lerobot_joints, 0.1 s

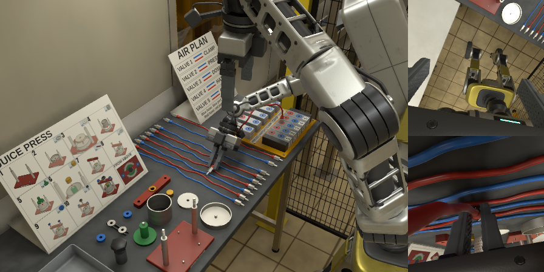R joints 71 46 -96 72 -56 46 -72, 532 -185 22, 15 62 -77, -97 23 0, 13. L joints 162 23 -127 68 149 -115 36, 361 182 564, 0 0 -100, 0 -100 0, 110. Torso joints 468. Base. Camera 183 828 952, 28 -75 -60, -93 -36 0
{"right_j1.pos": 70.8, "right_j2.pos": 45.9, "right_j3.pos": -96.1, "right_j4.pos": 72.2, "right_j5.pos": -56.3, "right_j6.pos": 46.0, "right_j7.pos": -71.7, "right_grip.pos": 11, "left_j1.pos": 161.7, "left_j2.pos": 22.7, "left_j3.pos": -127.4, "left_j4.pos": 67.9, "left_j5.pos": 148.6, "left_j6.pos": -115.0, "left_j7.pos": 36.2, "left_grip.pos": 100, "t1.pos": 468.5, "forward.pos": 0.0, "left.pos": 0.0, "turn_left.pos": 0.0}

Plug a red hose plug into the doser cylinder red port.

{"right_j1.pos": 70.8, "right_j2.pos": 45.9, "right_j3.pos": -96.1, "right_j4.pos": 72.2, "right_j5.pos": -56.3, "right_j6.pos": 46.0, "right_j7.pos": -71.7, "right_grip.pos": 0, "left_j1.pos": 161.7, "left_j2.pos": 22.7, "left_j3.pos": -127.4, "left_j4.pos": 67.9, "left_j5.pos": 148.6, "left_j6.pos": -115.0, "left_j7.pos": 36.2, "left_grip.pos": 100, "t1.pos": 468.5, "forward.pos": 0.0, "left.pos": 0.1, "turn_left.pos": 0.0}
